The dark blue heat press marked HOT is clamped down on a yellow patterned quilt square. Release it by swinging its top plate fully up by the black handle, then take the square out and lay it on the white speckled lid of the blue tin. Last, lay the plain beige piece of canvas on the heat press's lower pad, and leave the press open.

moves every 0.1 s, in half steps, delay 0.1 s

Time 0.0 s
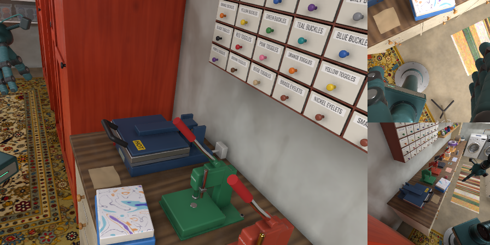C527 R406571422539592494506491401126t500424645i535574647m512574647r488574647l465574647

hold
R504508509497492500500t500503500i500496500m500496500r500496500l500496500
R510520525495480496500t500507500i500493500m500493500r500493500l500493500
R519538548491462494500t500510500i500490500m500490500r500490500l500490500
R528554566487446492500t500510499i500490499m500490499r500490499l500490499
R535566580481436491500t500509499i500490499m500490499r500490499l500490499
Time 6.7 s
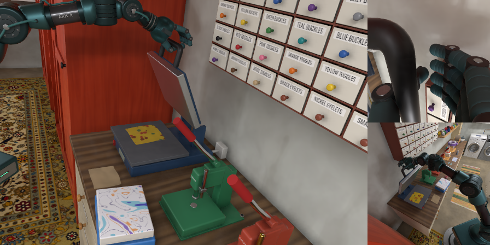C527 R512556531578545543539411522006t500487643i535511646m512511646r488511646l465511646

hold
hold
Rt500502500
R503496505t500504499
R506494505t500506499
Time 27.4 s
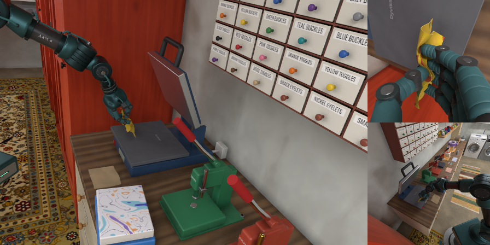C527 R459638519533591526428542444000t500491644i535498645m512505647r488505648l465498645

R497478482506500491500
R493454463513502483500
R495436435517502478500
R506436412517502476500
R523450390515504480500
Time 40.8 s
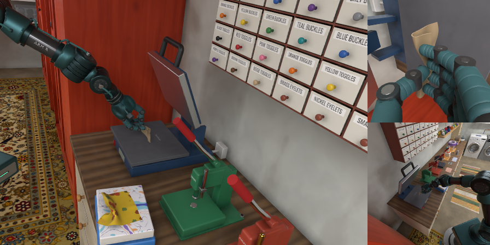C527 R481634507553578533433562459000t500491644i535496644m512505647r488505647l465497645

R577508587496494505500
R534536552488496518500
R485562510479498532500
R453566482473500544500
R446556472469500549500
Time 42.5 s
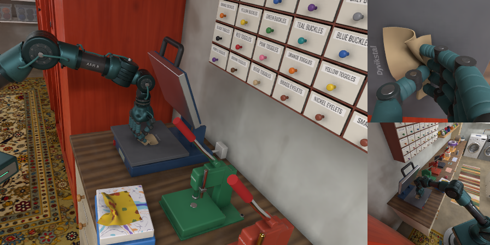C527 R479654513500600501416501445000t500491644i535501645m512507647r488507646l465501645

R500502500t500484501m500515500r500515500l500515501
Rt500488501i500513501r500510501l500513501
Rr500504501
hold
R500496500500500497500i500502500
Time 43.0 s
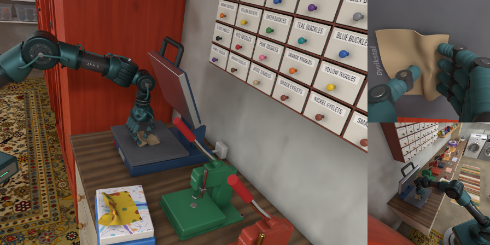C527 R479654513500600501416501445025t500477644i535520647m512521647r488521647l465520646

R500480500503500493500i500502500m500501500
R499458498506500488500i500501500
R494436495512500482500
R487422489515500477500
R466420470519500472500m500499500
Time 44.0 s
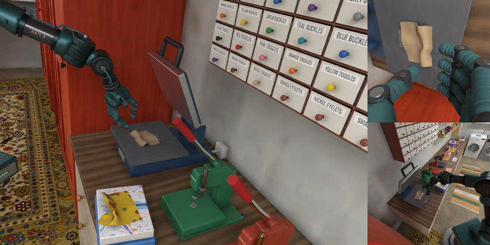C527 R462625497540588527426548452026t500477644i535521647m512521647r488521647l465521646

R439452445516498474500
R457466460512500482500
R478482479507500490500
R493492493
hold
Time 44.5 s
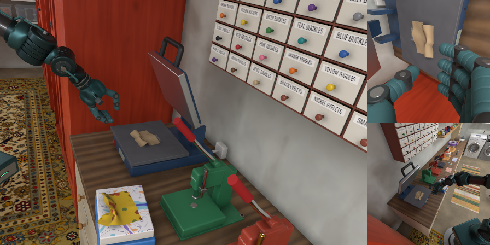C527 R452617489552578535435563458026t500477644i535521647m512521647r488521647l465521646

R500500500
hold
hold
hold
hold
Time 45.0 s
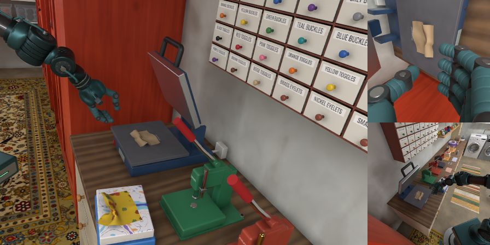C527 R452617489552578535435563458026t500477644i535521647m512521647r488521647l465521646

hold
hold
hold
hold
hold
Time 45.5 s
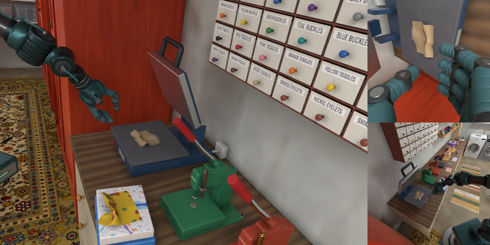C527 R452617489552578535435563457026t500477644i535521647m512521647r488521647l465521646

done
